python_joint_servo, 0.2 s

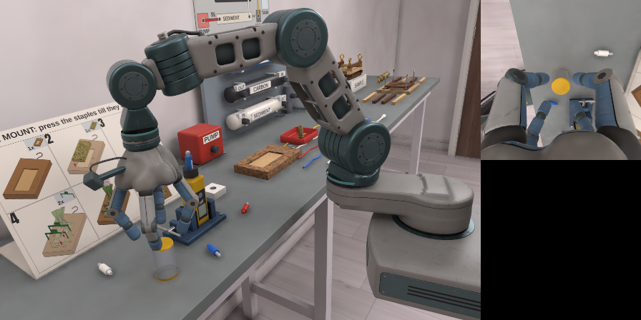R joints -6 -42 25 81 -1 75 106, 509 338 963, 0 0 -100, 54 -84 0, 64, tips 0 -41 157, 41 0 158, 0 42 157, -41 0 158. Torso joints 531. Base. Camera 106 763 1307, 43 -82 -37, -90 -44 -7
arm.servo_j([-0.103, -0.740, 0.432, 1.407, -0.011, 1.303, 1.856])
arm.gripper.move(0.064)
arm.move_thumb(0.000, -0.041, 0.157)
arm.move_index(0.041, 0.000, 0.158)
arm.move_middle(0.000, 0.042, 0.157)
arm.move_ring(-0.041, 0.000, 0.158)
torso.move(0.531)
base.move(0.000, 0.000, 0.000)

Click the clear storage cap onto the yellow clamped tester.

arm.servo_j([-0.096, -0.746, 0.441, 1.429, -0.011, 1.272, 1.855])
